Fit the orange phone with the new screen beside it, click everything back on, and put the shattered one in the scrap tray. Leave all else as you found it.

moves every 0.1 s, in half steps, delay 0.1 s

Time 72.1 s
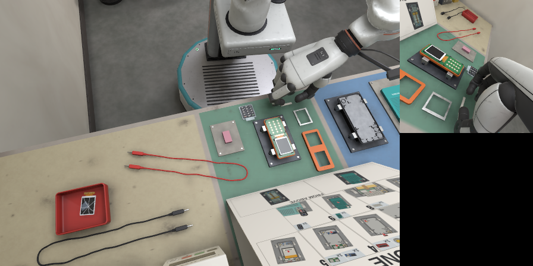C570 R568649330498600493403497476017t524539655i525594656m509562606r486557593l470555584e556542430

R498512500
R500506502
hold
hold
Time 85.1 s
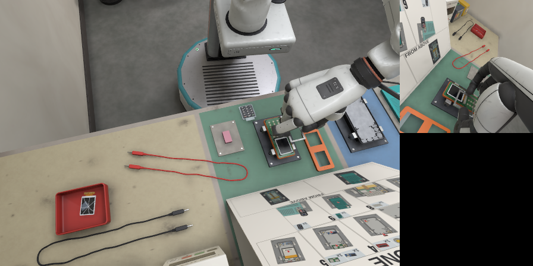C570 R562638300499600494403498476019t524539655i524595657m509564589r486560580l469559572e561547412

R484522485
R494514497
hold
hold
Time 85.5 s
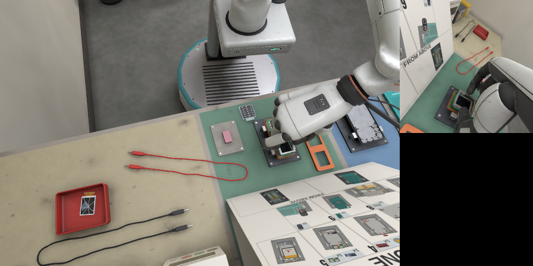C570 R557643295499600493403497476019t524539655i524595657m509564589r485561579l469559572e561549407

hold
R500504502
R500508502500500498500
R500510500
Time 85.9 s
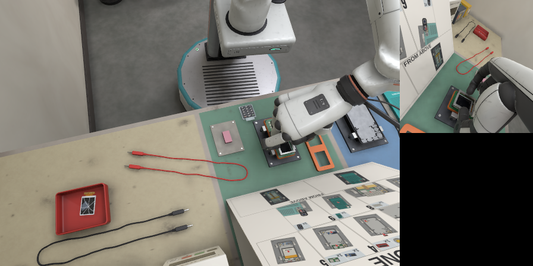C570 R558643295499600493403497476019t524539655i524595657m509564589r485561579l469559572e561549407

R500508500
R500504502
hold
hold
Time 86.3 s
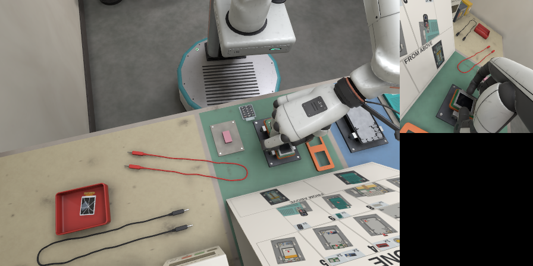C570 R558645295499600493403498476019t524539654i524595657m509564589r485561579l469559572e561549407

R500508502t501514496i503486495m500499502r500500501l500500501
R500514502t502521492i504479491
R498520502t502524490i504477489m500500501
R498526502l501500500
R498526502t503524491m500501499r500500499
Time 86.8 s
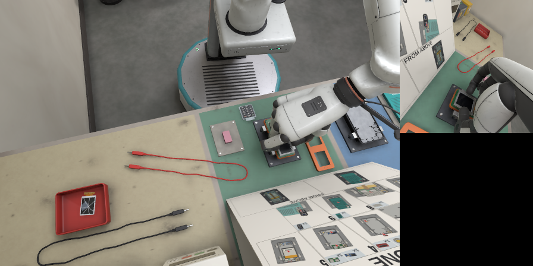C570 R558645295499600492403497476019t524538654i524595656m509564590r486561580l468559573e561549407

R500524502
R500518502
R500510502
R500504502
R500498502
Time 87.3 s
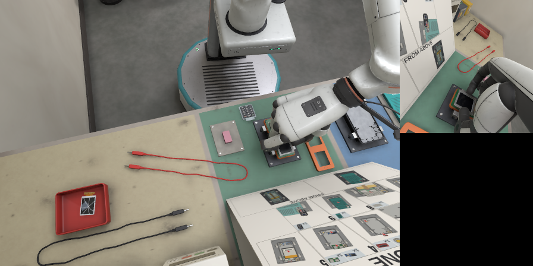C570 R558645295499600492403498476020t524538654i524595656m509564589r486561580l469559573e561549407

R500496502
hold
R498498502500500500500
hold
Rt502518493i503481492
Rt500506498i501493498
Rt500499500i500501500
Rt500499500i500502500
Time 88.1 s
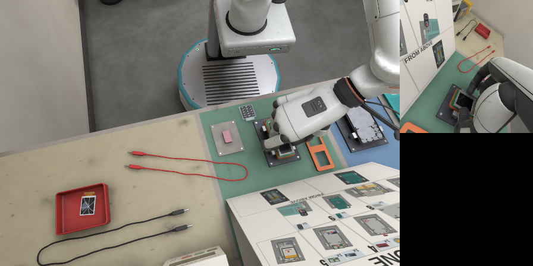C570 R558645295500600493403498476020t524538655i524595657m509564589r486561580l469559573e561549407

Rt500498500i500503500
Rt499497500i499503500
Rt500497500i500503500m500498507r500499502l501497503
R500498502m500499508r500497509l501496505
Rm500500508r500498506l501498508
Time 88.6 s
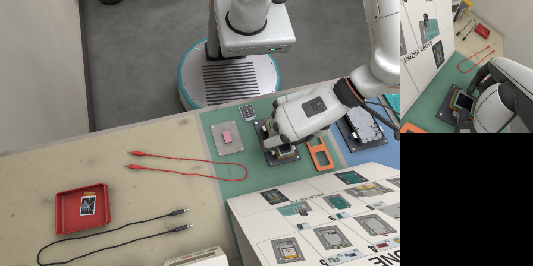C570 R558645295499600493403498476024t523536655i524598657m509564591r486560580l469558573e561549407

Rt500499500m500500508r500499504l501499505
R500496502i500500499m500499507r500500503l501500503
R497484504m500499506l501500503
R495470507498500500500t500501500i500499500r500499506l500500504
